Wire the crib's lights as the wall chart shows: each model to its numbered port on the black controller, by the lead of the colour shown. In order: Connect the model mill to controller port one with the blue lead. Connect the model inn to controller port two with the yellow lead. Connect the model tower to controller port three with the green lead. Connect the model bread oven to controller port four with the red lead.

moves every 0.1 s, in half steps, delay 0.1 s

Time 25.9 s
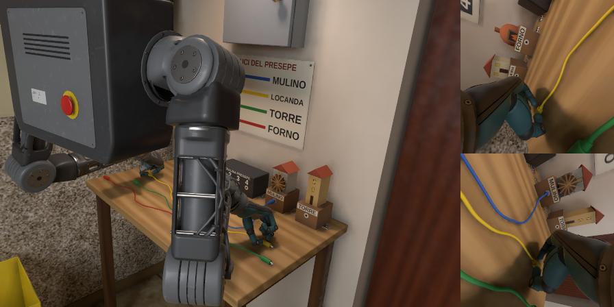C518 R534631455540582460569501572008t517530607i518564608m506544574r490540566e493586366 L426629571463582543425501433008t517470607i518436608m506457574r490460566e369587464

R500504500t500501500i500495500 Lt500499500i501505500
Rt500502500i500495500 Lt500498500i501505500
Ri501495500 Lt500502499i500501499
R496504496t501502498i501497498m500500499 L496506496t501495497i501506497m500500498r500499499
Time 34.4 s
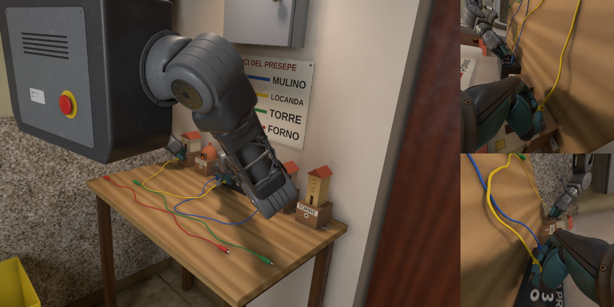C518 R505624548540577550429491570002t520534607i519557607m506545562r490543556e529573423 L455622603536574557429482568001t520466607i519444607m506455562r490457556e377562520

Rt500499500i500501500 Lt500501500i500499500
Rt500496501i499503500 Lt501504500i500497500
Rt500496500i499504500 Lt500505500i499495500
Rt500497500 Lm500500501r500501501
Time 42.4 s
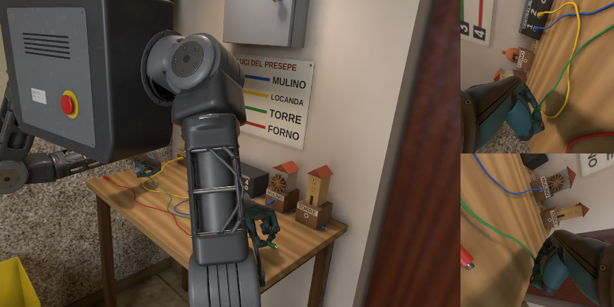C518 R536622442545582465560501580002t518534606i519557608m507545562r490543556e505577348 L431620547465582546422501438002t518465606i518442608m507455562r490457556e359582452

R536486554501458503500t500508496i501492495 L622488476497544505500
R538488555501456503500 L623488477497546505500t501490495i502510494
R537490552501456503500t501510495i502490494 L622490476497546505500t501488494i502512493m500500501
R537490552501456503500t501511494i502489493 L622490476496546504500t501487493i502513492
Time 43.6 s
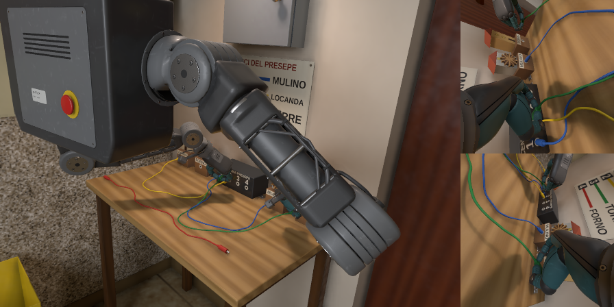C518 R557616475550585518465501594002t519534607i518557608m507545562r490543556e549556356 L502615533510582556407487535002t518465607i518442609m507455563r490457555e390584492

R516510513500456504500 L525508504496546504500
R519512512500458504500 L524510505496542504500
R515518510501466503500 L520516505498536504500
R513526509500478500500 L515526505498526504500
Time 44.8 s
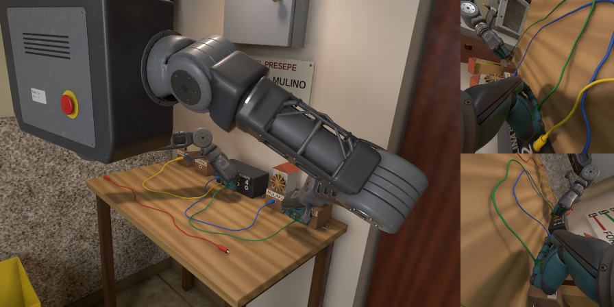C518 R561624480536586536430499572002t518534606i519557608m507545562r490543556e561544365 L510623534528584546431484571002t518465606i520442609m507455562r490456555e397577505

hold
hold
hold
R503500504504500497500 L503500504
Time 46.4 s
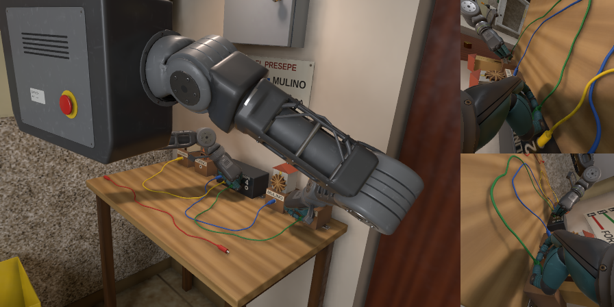C518 R564625483539584539430499572002t518534606i520557608m507545562r490543556e561546367 L513623537529583547431484571002t519465606i519442608m507455562r490456555e401575506

R510496507t502513493i503486491 Lt501485492i503513492
Rt501515492i501485490 Lt501484491i502515491
Rt501516491 Lt501483490i503516490
Rt502516491
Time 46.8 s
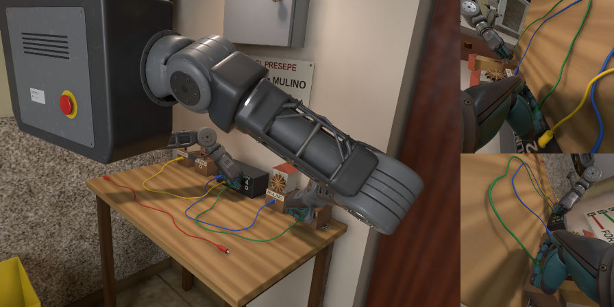C518 R565625483539584539430499571002t518534606i520557607m507545562r490543556e561546367 L514622537529583547431484571002t519465606i518442608m507455563r490456555e401575506

hold
hold
R509496509502500496500t503519489i503482488 L505496512504500496500t501480488i504519488
R511494510505500494500t503522486i504480485 L506496514508500493500t502477485i505521485
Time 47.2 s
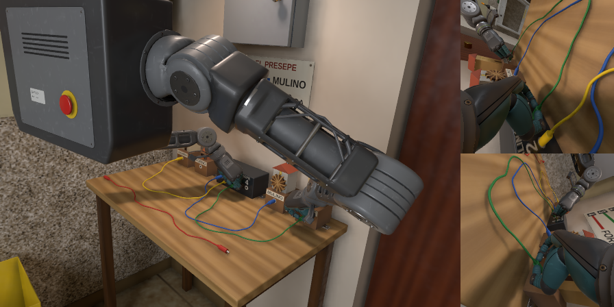C518 R565625483539584539430499571002t518534606i520557607m507545562r490543556e561546367 L514622537529583547431484571002t520465606i518442608m507455563r490456555e401575506

R514492512508500493500t503523485i504479484 L507494517509500491500t501476484i505522484
R516492513507502495500 L511492519509500491500
R518492513505502494500 L512490521509498491500
R520490514506500492500 L513488522509498491500
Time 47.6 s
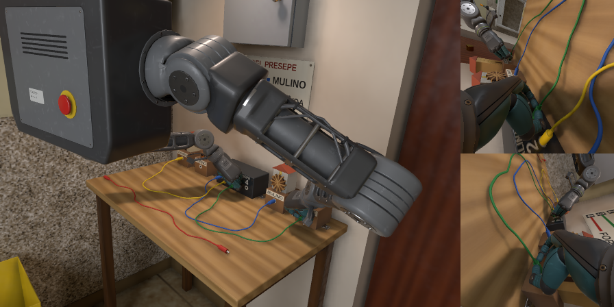C518 R565625484542581542430499571002t519534607i519557607m507545562r490543556e561546367 L514622538534579551431484570001t520465607i519442608m507455563r490456555e399576506

R521488515506500492500 L515488523509498491500
R523490516505502494500 L514488525508500493500
R523490516504502496500 L514490525
R525490517 L516490526
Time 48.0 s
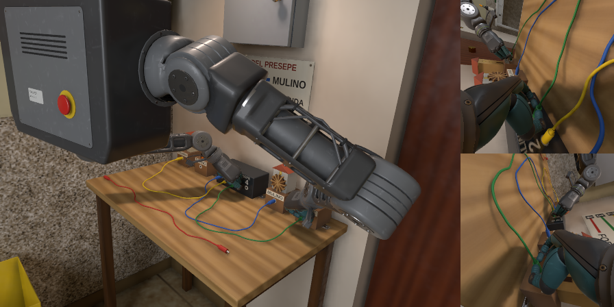C518 R565624484545578544430500571002t520534607i519557607m507545562r490543556e560547366 L515622538537575554430484570001t520465607i519442608m507455563r490456555e398577505

R527490518 L516490526
R524490519i504480486 L514490525
R520492514
hold
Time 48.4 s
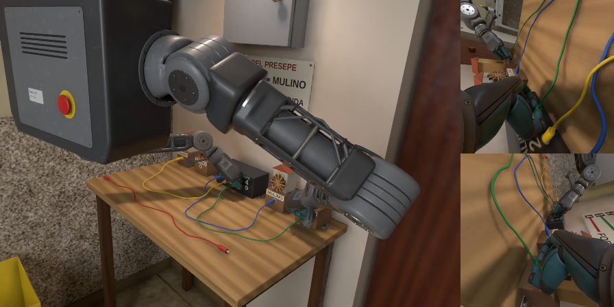C518 R566624485545578544430500571002t521534607i519557606m507545562r490543556e560547367 L515622539537575554430484570001t520465607i519442608m507455563r490456555e398576505

hold
R515494510 L511492519
R510496507 L507494513e498506490
R506496505 L505496507e498508490
R503498504t499519489i503484490 L503498504501498498500t500481488i504518489
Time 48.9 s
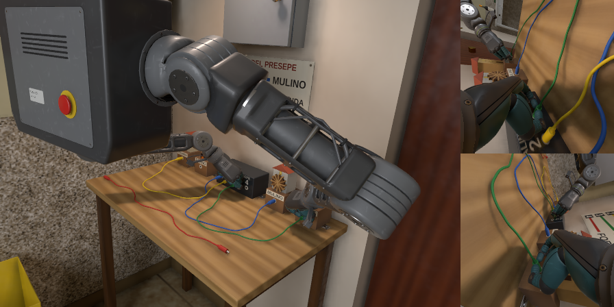C518 R566624485545577544430500572002t521534607i519557607m507545562r490543556e560547366 L515622539537575555430484570001t520465607i519442608m507455563r490456555e398577504

Rt500507497i501494497 Lt500493497i501507497
R504498502t500499500i500501500 Lt500501500i500499500
Rt500496501i500503500 Lt500503500i500497500
Rt500496501i500504499 Lt500505501i500495500
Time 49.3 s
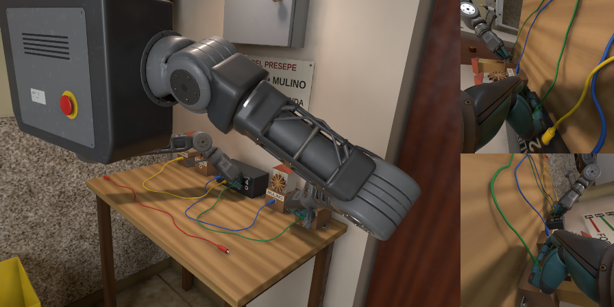C518 R566624485546577545430500572002t521533607i519557607m507545562r490543556e560548366 L515622539537575555430484569002t520465607i518442609m507455563r490456555e397578503

Rt500497500
Rt499500499i500502500m500499505r500498504 Lt500501500m500501503r500501503
Rt498501499i499502501m500498507r500499505 Lr500501502
R498498499t498501499m500498508r500499505 L500498500t499499499m500501505r500502504
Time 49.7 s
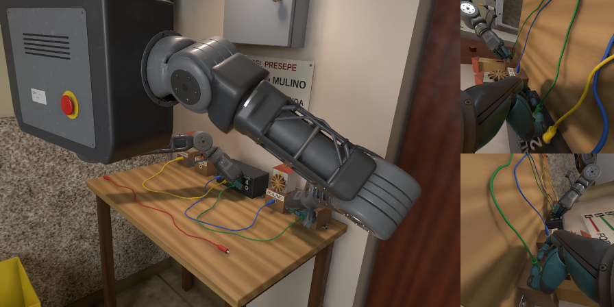C518 R567624485546577545430500572008t521530607i519561606m507544564r490543557e560548366 L516622539537574555429484569008t520470608i518437609m507455564r490457556e398578504

R494490495t498501500i499501501m500500506r500499505 L494490495i500500499m500500505r500502504
R487480489m500501504r500499505 L488480487r500501502
R486474488t499500500m500501503r500499504 L487476487t499500500m500500503r500501504
R486474488499500502500t499497500i499504500 L483474489499498502500t498504500i499497500m500500503r500501504
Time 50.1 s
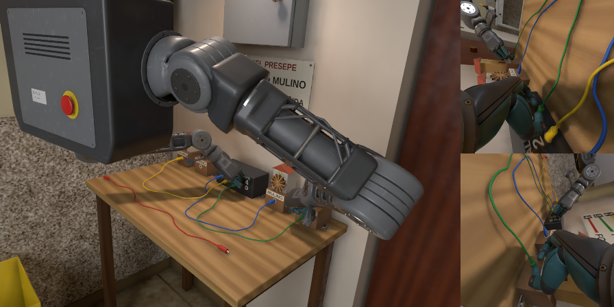C518 R566622484546577545430500572007t518531607i518562608m507543572r490541563e560547364 L515620539537574555429484569007t519469607i518437608m507456569r490459560e396578503

R476470481499508502500 L462470495497492501500m500500503r500501504
R461470476499516502500i500503500 L436468499498482499500r500500503
R444482470498528504500 L401480506497470496500m500500502
R440490468499538502500 L380492516497462496500e399508456
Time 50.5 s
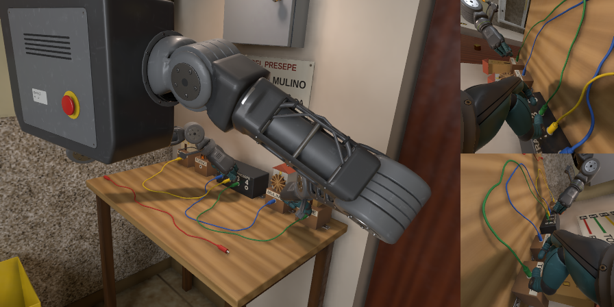C518 R560615480548578541435500576011t517528607i517566608m507544574r490541566e558546358 L506613537534575557425485564012t517472607i517434608m507456573r490460565e387578502

R440496468501542503500 L370498522497456496500e396504444
R443498467501544503500 L371498525498454495500e401498439
R444498465500544500500 L371498525498454495500e408494434
R441498466500544500500 L369500524498454495500
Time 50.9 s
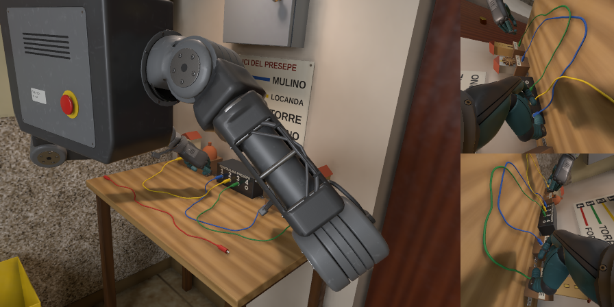C518 R548614472555579525460498592012t517528607i518566608m507544574r490541566e540560350 L478612542518576563408490538012t517473607i517434608m507456574r490460566e365579492

R440500468499546502500 L369502524498452495500
R441504466499546502500 L372506523498452495500e438486413
R437510464499548502500 L371510520500450496500
R436514463499548502500 L370514518498448495500
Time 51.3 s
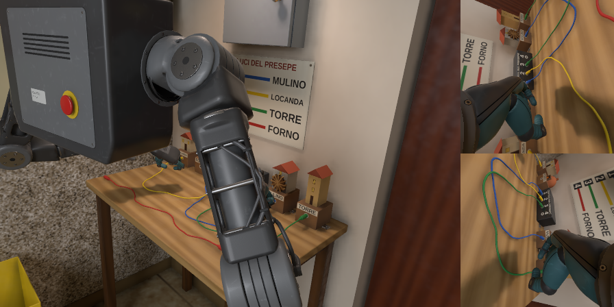C518 R537614464559580507490499599012t517528607i518566608m507544574r490541566e514574347 L453612546501577564401494509012t517473607i517434608m507456574r490460566e348576476

R435514465499548502500 L370516518498446495500
R435516465499548502500e383508515 L369516520498446495500e500496402
R437516466499550502500e420504516 L370518518497446496500e513500408
R437516464499550502500e457506519 L370518518497446496500e519500422
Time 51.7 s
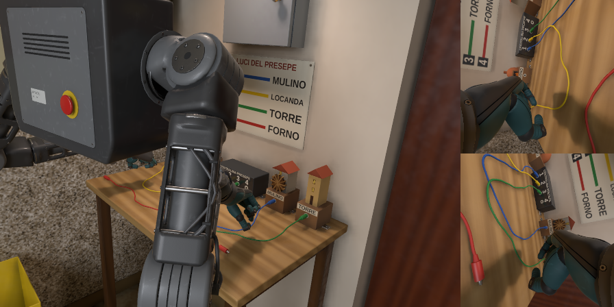C518 R522617454556581483530499595012t517528607i518566608m507544574r490541566e486578348 L420615551478579557406499466012t517473607i517434608m507456574r490460566e343573455

R442514464499546502500e479508519 L377518519498448495500e525502437
R447514467499542502500e490510520 L385516519498452495500e527506451
R459510475499532502500e493510519 L411514512497464496500e524506470
R474506485499522502500e495506515 L445510508498476499500
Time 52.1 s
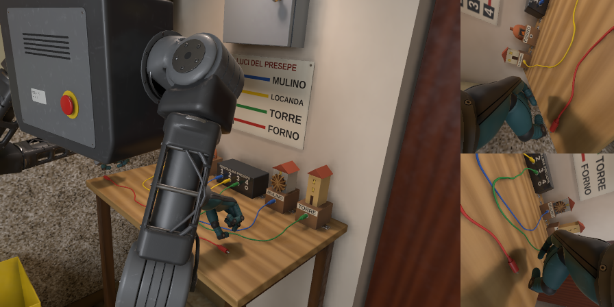C518 R509620445545582465562500579012t517528607i518566608m507544574r490541566e480579352 L392618555462581544425501434012t517473607i517434608m507456574r490460566e346573441

R487502494e497504510 L476504504500488500500
R496502498 L493502501
hold
hold
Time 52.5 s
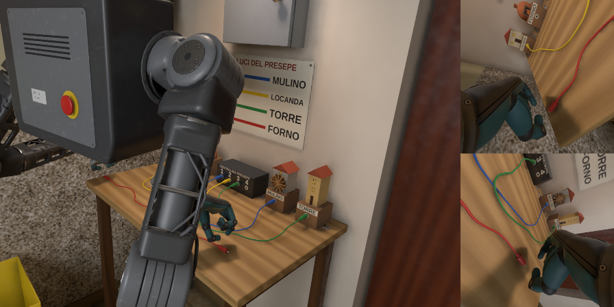C518 R505621443541582460569501572012t517528607i518566608m507544574r490541566e479580353 L384619556459582539433502426012t517473607i517434608m507456574r490460566e349574439

R497520510e516508513 L512518499
R497538519e531516522 L521538497
R499544520e524514523 L521544497e510506503
R497542514500498500500t500505500i500495500 L515542496t500495500i500505500e495500511
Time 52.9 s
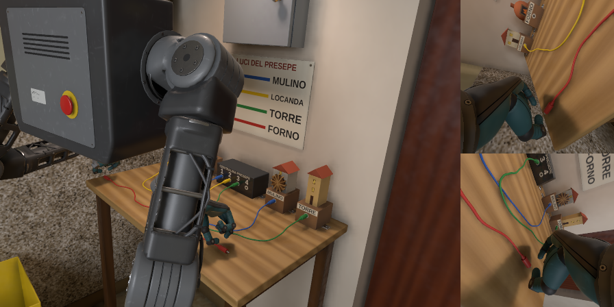C518 R504625445541582460569501573012t517528607i518566608m507544574r490541566e483581356 L386624556458582539433501426012t517473607i517434608m507456574r490460566e351576439

R494534508 L504532497e494500508
R498522504i500495500 L500522500i500505500e501502503
R502510501i501495500 L502512501t500498500i501505500
Ri501495500 Li501505500
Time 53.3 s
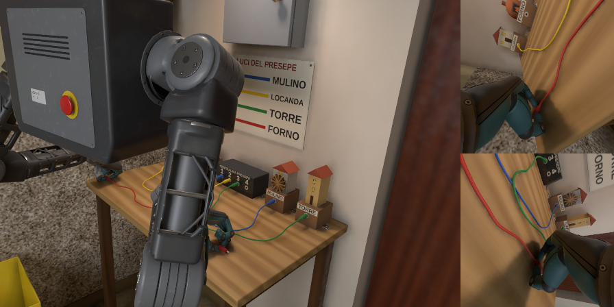C518 R504632447541582461568501573005t517533607i518562608m507544574r490541566e484583358 L388631555458582539433501426006t517468607i518439608m507456574r490460566e351576440

Rt501501500i501495501 Lt500498499i500505500
Rt501498500i500499500 Lt501501500i500501500
Rt501505497i501495497m500500499r500500499 Lt501495497i501505497m500500498r500500499
Rt502512493i502490493m500500497r500500497 Lt501488493i502511493m500500497r500500497
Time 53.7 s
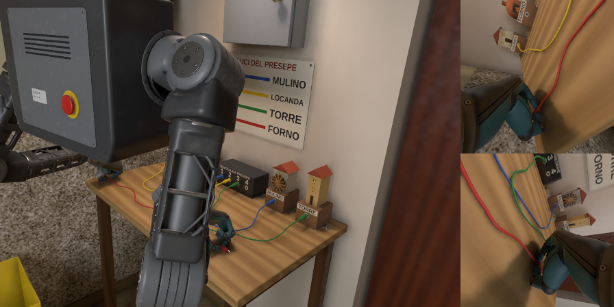C518 R504632448541582461568500573003t517533607i519558608m507544574r490541566e484583358 L389631556459582540433502426003t517468607i518443608m507456574r490460566e351576440

Rt502516491i503486491 Lt502484491i503514491m500500497
Rm500500497r500500497 Lm500500497r500500497
Rt502516491i503485491m500500497r500500497 Lt502484491i503516490m500500497r500500497
Rm500500497 Lm500500497
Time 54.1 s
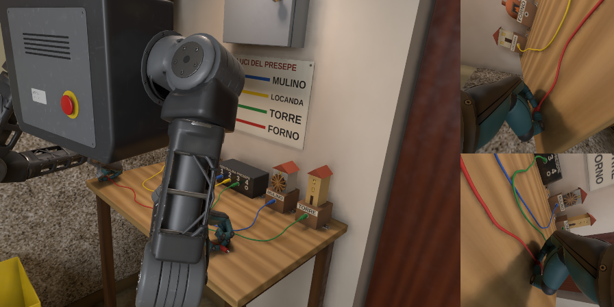C518 R504632447541582461568500573002t517534606i518558607m507544571r490541563e484583358 L388631556459582539433502426002t518466606i518443607m507456571r490460563e351576440

Rm500500497r500500497 Lm500500497r500500497
hold
Rm500500497r500501497 Lm500500497r500499497
hold
Rm500500497r500501498 L498504495m500500497r500499498
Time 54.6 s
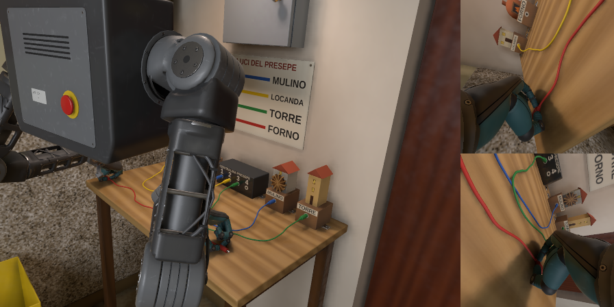C518 R504632447541582461568500573002t517534606i519558607m507544567r490541558e484583358 L388631556459582540433502426002t518466606i520443607m507456566r490459559e351576440

R499494497 L500494496
R500482500 L501482498
R501464507500496500500t502514492i503486492m500501499r500501499e511502505 L508464502500504500500t502486492i502515491m500499499r500499499
R502452523500492500500t501510495i502490495m500501499e521506513 L521454508500508500500t501490495i501511494m500499499
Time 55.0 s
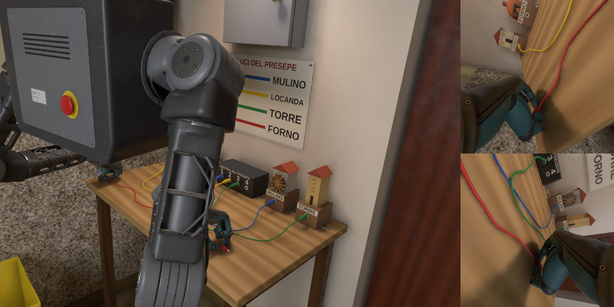C518 R504630447541582461568501573002t518534606i519558607m507544564r490542556e484583358 L388629555458582539433501426002t518466606i520443608m507456564r490458557e351576440

R505458547502482501500t500507496i501493496m500501499r500501499e536514531 L547458513500518500500t501493497i501508496m500499499r500499499
R508468573502472501500e542520546 L576468518500530500500
R512478593502464501500e540520554 L599478521498540499500
R512486606503458504500 L611486524497546501500t500492496i500509495
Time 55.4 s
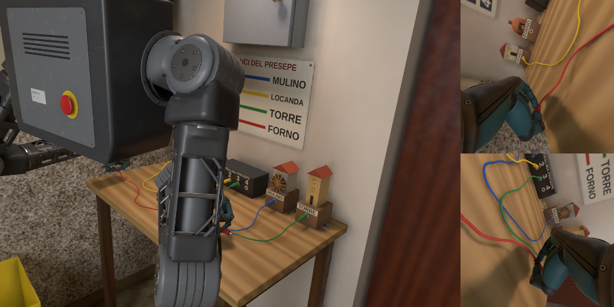C518 R505622457546583467558500582002t518534606i518557608m507545563r490543555e491585364 L399621558464582545423502436002t518466606i520443608m507455562r490457556e346575447

R512488611503456504500t501508496i502492496 L613490525497548501500
R512488609504456502500t501510495i502490494 L614488526496548498500t501490495i502510494
R512490609505456503500t501511494i502489493 L614488526496548498500t501489494i503512493
R512490609504456504500t501513493i502487492 L614490526496548498500t501487493i503513492
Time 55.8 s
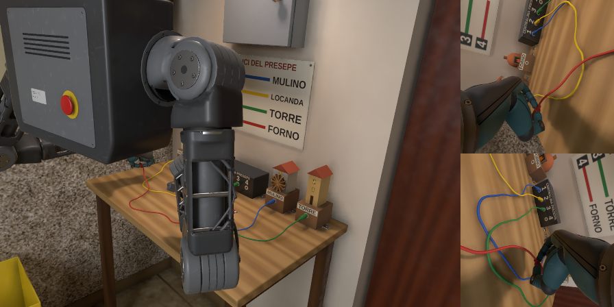C518 R508619481552584484529500596002t518534606i519557608m507545563r490543555e499588378 L424617563481583553406500466002t518466607i518443608m507455562r490457555e344574470

R515488608503456504500t501515492i503486491 L616490527496548498500t501485492i503515491
R516488606503456504500t502516491i503484490e557490569 L614490526496548498500t502484490i504516489e549488603
R514492597504456504500 L600492523496548498500
R514496579504456504500 L586494521496548498500
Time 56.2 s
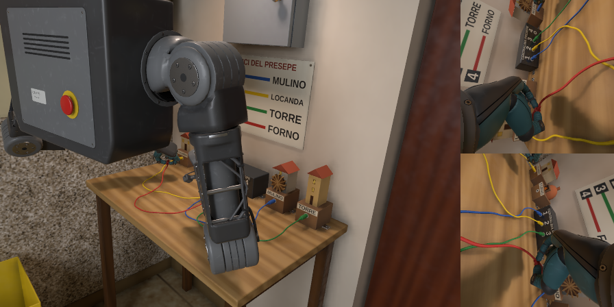C518 R511616506553585504496498600002t517534606i520557608m507545563r490543555e509588393 L450615568500583555400500501002t518466607i519443608m507455562r490457555e351571494

R512500555504456504500 L559500516496548500500
R510504538503454504500 L538504513496548500500
R509508527503454504500 L527506509496548498500
R508510520504456504500 L523506507496548498500
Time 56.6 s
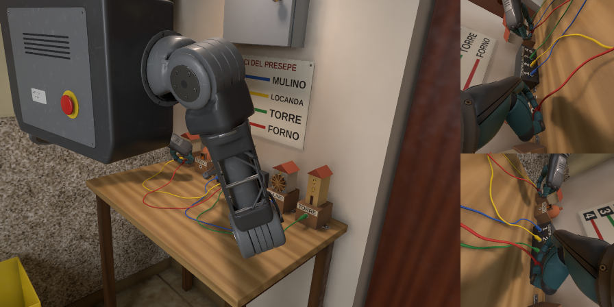C518 R513616520546586523464495593002t517534606i519557608m507545563r490543555e522583400 L464615572519585550407499536002t519466607i518443608m507455562r490457555e359566509

R509512518503458504500 L521508508498546499500
R512514517503462504500 L521512508498542499500
R511522514503472504500 L518520509498530499500
R508530511501482503500 L513528506498520499500t500488493i503512492
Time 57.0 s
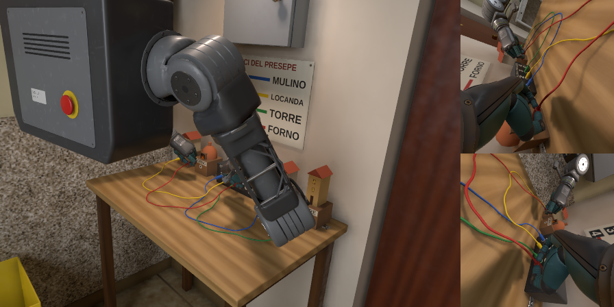C518 R514618525536586538437492577002t517534606i519557608m507545563r490543555e536576402 L470617573535585540424500565002t519466607i518443608m507455562r490457555e368565515

R504528506t502514492i503486491 L505528503t499493496i502508495r500499500
R503520504t501510495i502490494 L503520504
R500512500499498502500t501507496i502493495 L501510503
hold
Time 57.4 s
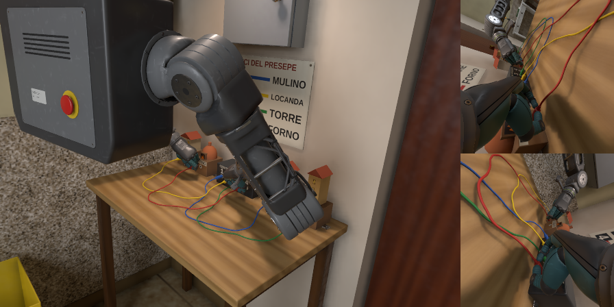C518 R515624527532586541431491572002t518534607i519557608m507545563r490543555e538574404 L472622574539585536430501572002t518466607i519443608m507455562r490456555e374566517

Rt500507497
hold
hold
R504500502504500497500 L503502504503502499500
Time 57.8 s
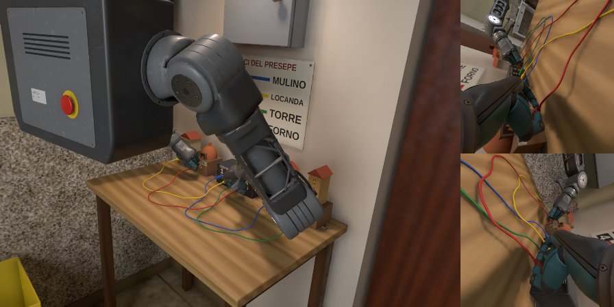C518 R515624527531586541430491571002t518534606i519557608m507545563r490543555e539574404 L472623574538585536430501571002t518466606i519443608m507455562r490456555e374566516

R509500504504500496500 L508502506504504497500
R508502506 L511502505502504496500
R508500506504500497500 L510500507
R508498506 L507498508500502500500
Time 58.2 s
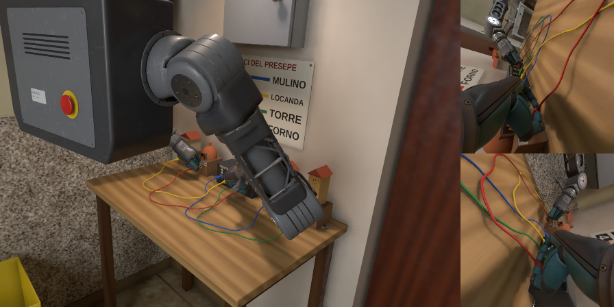C518 R517624528532585542430491571002t518534606i519557608m507545563r490543555e539574405 L473623575540584537432501573002t518466606i519443608m507455562r490456555e376566517

R509500504 L504498509
R505502507 L506502505
R501504507 L506502501
R504500506 L506502501
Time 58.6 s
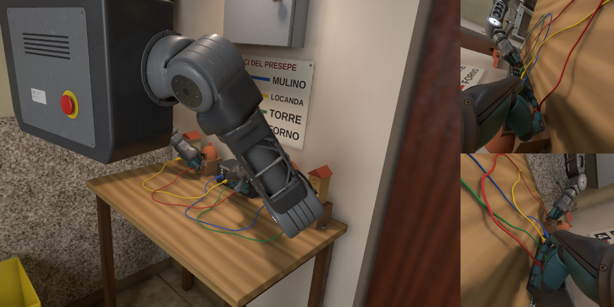C518 R518624529533584544430491571002t518534606i519557607m507545563r490543555e539574405 L475623577541584536432501574002t518466606i519443608m507455562r490456555e379566518

R508496506 L506498505
R511496505t500508496i501492496 L509496509i501509494r500501500
R512496508t500510495i501490495 L508494511t499491496i501510494
Rt500511494i501489494 Lt500489495i502512493
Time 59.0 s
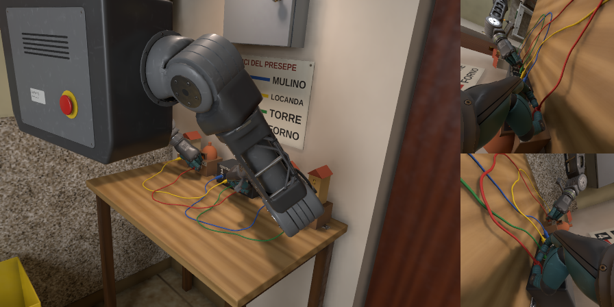C518 R518624530533584544430491571002t518534606i519557607m507545563r490543555e539573406 L475623577541584536432501574002t518466606i519443608m507455562r490456555e380566518

Rt501513493i502487492 Lt500487494i503513492
Rt501515492i503486491 Lt500485492i503515490
Rt501516491i503485490 Lt500484491i503516489
hold
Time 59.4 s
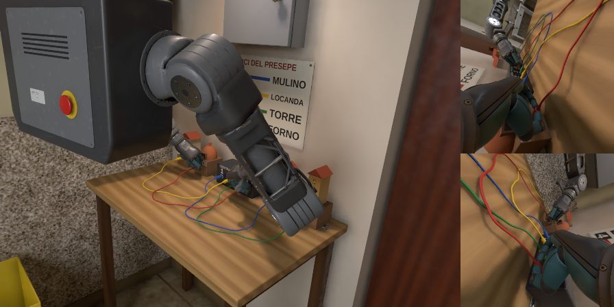C518 R518624530533584544430491571002t518534606i519557607m507545563r490543555e539573406 L475623577541584536432501574002t518466607i519443607m507455562r490457555e380565518

hold
Li502515490
Rt501519489i503482488 L506496505503500499500t500481489i502518488
R512498508502502496500t501522486i504480485 L509496509504500496500t501478486i504520484
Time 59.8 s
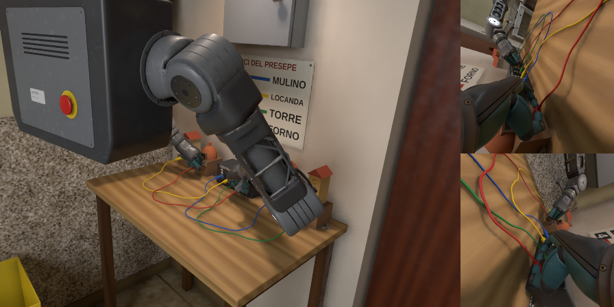C518 R519624530533584544430491571002t519534606i520557607m507545563r490543555e539573406 L475623577541584536432501574002t519466607i520444607m507455562r490457555e380565518

R513496509505502494500i504479484 L510494512508500493500t501477485i504521483
R518496509506500492500t501524484i505478484 L511492514508500493500t501476484i504522483
R520496510506500492500 L511492514509498491500
R521494513508500493500 L513490518509498491500
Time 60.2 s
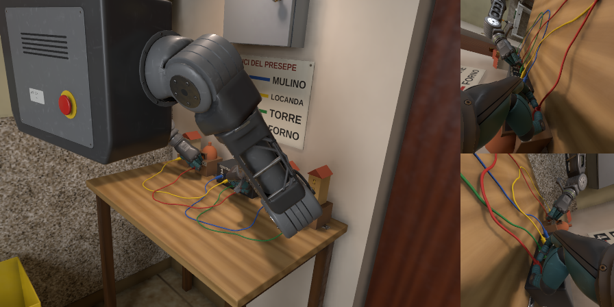C518 R519624530535582545430491571002t519534607i519557607m507545563r490543555e539574406 L476623577543582539433500574002t519466607i519444607m507455562r490457555e380566517

R522494513508502493500 L513488518509500491500
R526494515505502494500 L514488521508500493500
R526494515505502494500 L515488523508500493500
R528492516 L518486522
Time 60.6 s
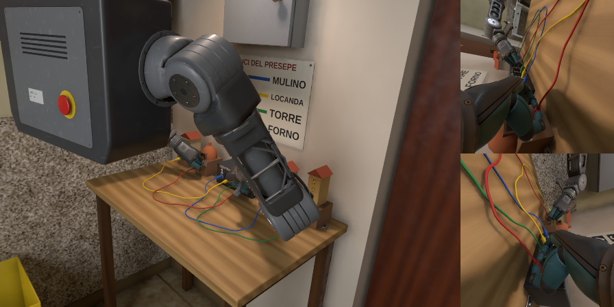C518 R519624531538578549429491570002t519534607i519557607m507545563r490543555e538575405 L476623578547577543433500574002t519466607i519443608m507455562r490457555e379567516

R529492519 L518486522
R530492520 L519486525
R529494519
L515488519
